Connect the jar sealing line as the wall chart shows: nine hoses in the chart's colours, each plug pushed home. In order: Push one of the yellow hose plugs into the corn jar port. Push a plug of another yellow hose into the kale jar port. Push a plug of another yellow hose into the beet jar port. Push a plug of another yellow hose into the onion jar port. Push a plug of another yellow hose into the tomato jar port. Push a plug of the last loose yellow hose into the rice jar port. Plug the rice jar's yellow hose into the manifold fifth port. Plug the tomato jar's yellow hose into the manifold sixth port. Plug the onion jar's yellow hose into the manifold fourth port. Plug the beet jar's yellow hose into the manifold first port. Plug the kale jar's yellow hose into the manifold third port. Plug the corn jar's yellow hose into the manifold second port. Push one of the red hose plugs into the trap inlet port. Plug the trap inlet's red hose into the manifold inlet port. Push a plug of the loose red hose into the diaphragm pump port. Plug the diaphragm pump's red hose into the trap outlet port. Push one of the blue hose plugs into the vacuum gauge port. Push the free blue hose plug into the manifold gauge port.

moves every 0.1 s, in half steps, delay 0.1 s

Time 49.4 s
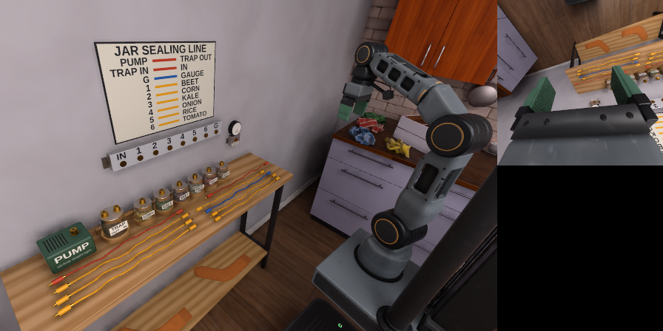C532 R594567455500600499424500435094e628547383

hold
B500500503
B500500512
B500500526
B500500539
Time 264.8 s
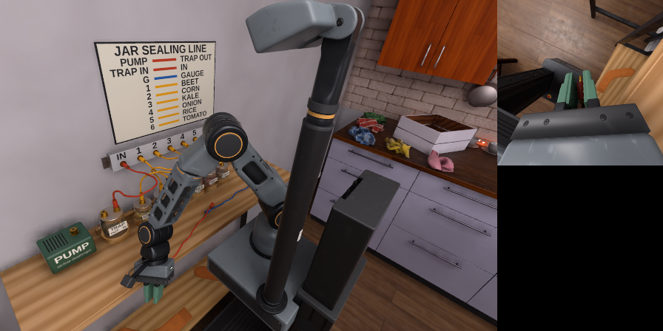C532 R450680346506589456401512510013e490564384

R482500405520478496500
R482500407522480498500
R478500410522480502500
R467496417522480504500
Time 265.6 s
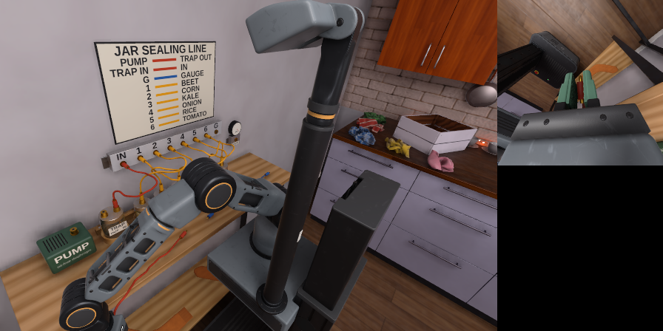C532 R435678313515599492402513483013e484582360

R434474578523480506500
R439476582525480508500
R439474584523482510500
R437476584521482514500
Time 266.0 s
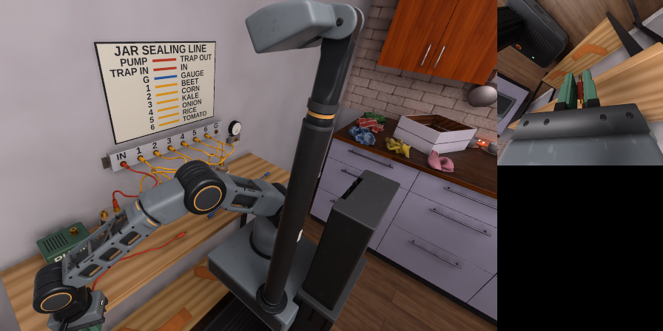C532 R421672328511599510405513471013e479585364

R437476584522482518500
R437474584522482518500
R437474582520482518500
R437474582520482520500
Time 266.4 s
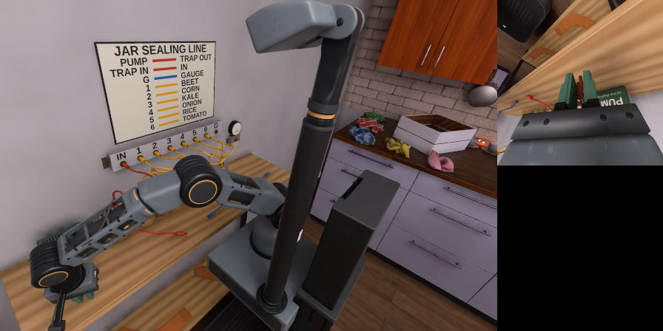C532 R407667346497596526409508460013e477585369

R437474582520484520500
R435474584518484519500
R435474584515484515500
R435472584513488513500
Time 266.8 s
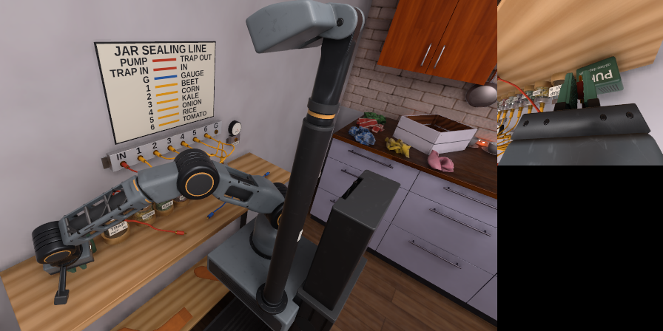C532 R393662363480590538413502450013e475583375

R437476584511492511500
R441482579507494507500
R446486571504496504500
R459498556
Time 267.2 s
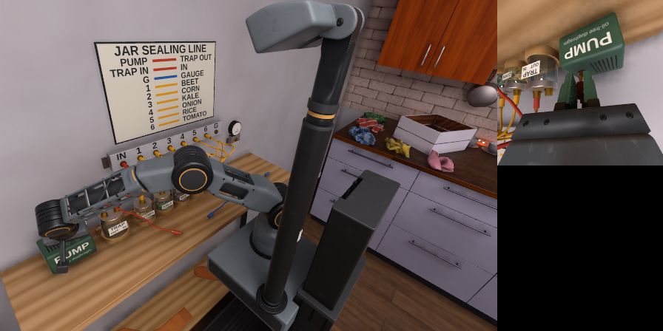C532 R380657381471586543417500444013e471586382

R473508538502498502500
R488508519
R497502506
hold
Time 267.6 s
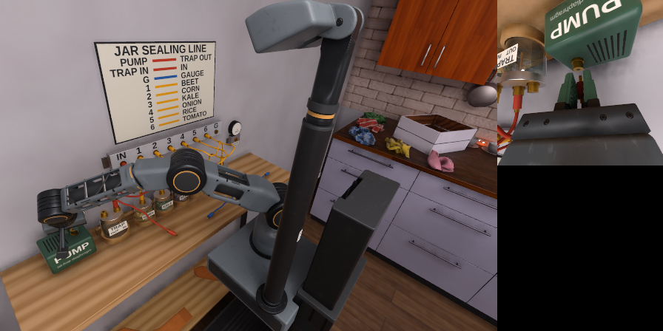C532 R373657390470585544418500443013e467590386

hold
hold
hold
R502504502
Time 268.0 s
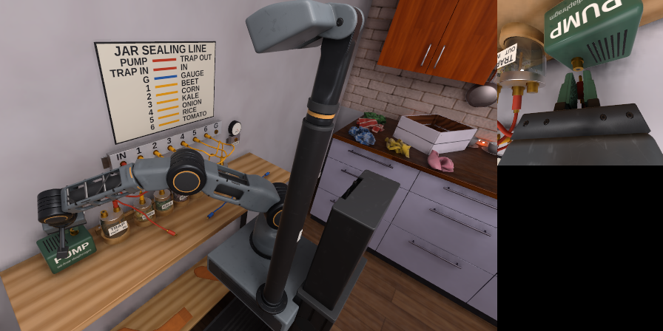C532 R373657390470585544418500443013e467591386

R502508504498500498500
R501510506
R500512504
R500512500
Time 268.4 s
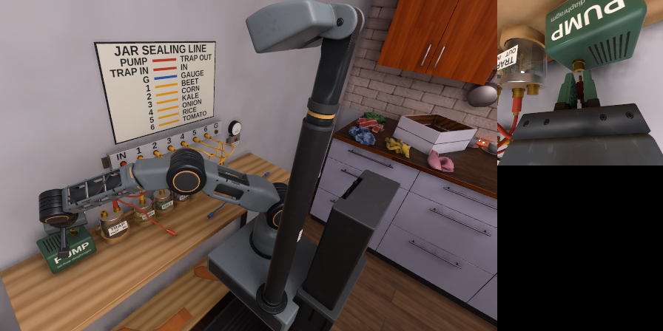C532 R373659390470585543418500443013e467591386

R500512500
R500510500
R500510500
R502510498
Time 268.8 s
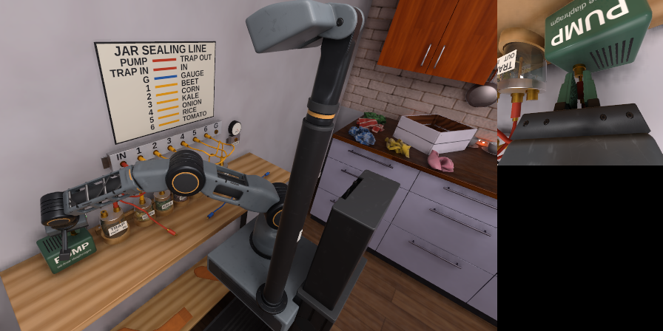C532 R373661391470585544418500443013e467592386

R502512498
R502512498
R500514498
R500512498
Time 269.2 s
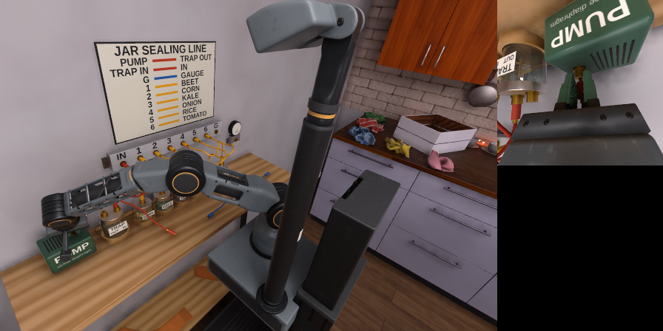C532 R373662391470585544418500443013e467592386

R502514498
R502516498
R500518498
R500522498
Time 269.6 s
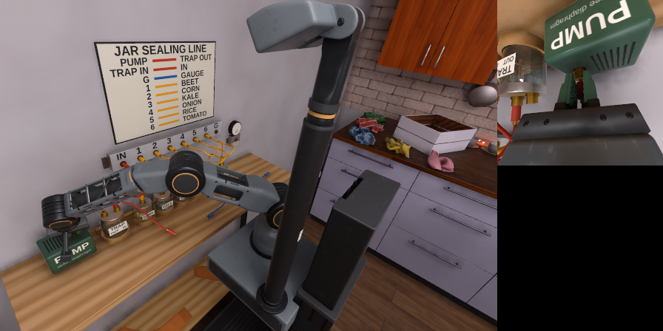C532 R373662391469584544418500443013e466592386

R500526498
R500530498
R500534498
R502532498
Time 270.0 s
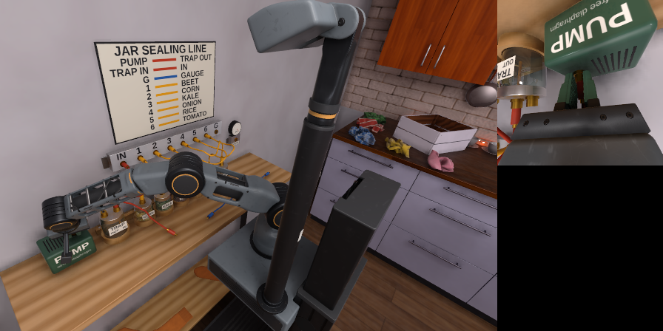C532 R373664391469584544418500443014e466593386

R500536498
R498502500498500496500
R498502500498500496500
hold
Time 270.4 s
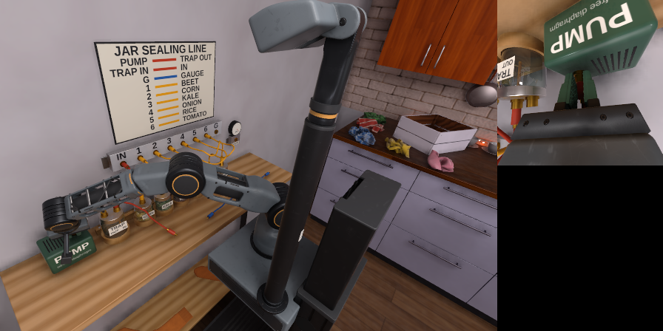C532 R373664391470584545418500443013e466593386

hold
hold
hold
R500500500500500500500
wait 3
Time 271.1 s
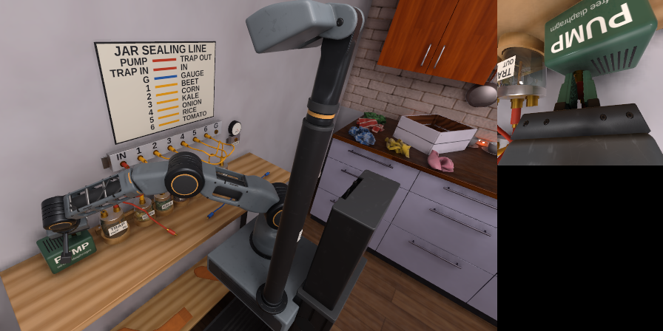C532 R373664391470585544417500444013e466593386

R500500500500500500516
hold
hold
hold
hold
